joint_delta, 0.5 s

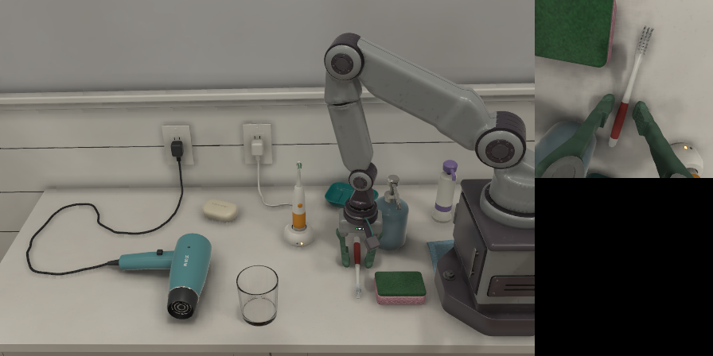R joints 18 61 135 1 -16 -104, 266 -88 16, 0 0 -100, 100 -8 0, 30. Camera 399 841 859, 5 -83 -56, -100 -3 -4

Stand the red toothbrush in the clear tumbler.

R501507497497495502490
